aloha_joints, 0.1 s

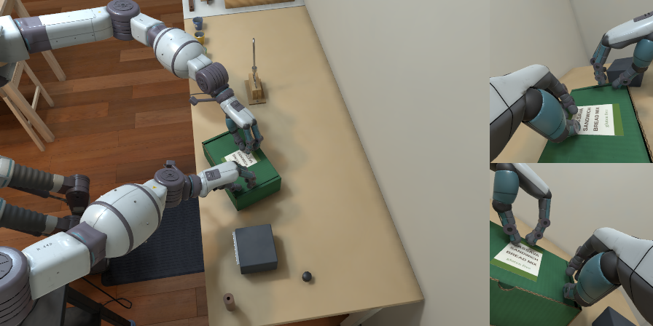R joints -39 125 47 111 2 -38 107, 840 -254 109, 50 7 -87, 85 15 50, 15, tips 22 42 152, 29 78 155, 6 78 154. L joints 109 28 -85 82 84 -29 9, 875 -115 111, 8 -41 -91, -67 66 -35, 11, tips 22 -42 153, 30 -74 154, 5 -74 154. Torso joints 380. Base. Camera 793 -811 1079, 6 55 -84, 99 -15 -3
[1.896, 0.485, -1.478, 1.440, 1.475, -0.506, 0.154, 0.10, 0.022, -0.042, 0.153, 0.030, -0.074, 0.154, 0.005, -0.074, 0.154, -0.687, 2.178, 0.817, 1.941, 0.036, -0.668, 1.875, 0.13, 0.022, 0.042, 0.152, 0.029, 0.078, 0.155, 0.006, 0.078, 0.154, 0.380, 0.000, 0.000, 0.000]

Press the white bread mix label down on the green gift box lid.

[1.897, 0.457, -1.470, 1.362, 1.560, -0.510, 0.052, 0.10, 0.021, -0.041, 0.153, 0.030, -0.074, 0.154, 0.005, -0.074, 0.154, -0.698, 2.181, 0.820, 1.933, 0.027, -0.666, 1.882, 0.19, 0.021, 0.035, 0.154, 0.029, 0.078, 0.155, 0.006, 0.079, 0.155, 0.380, 0.000, 0.000, 0.000]
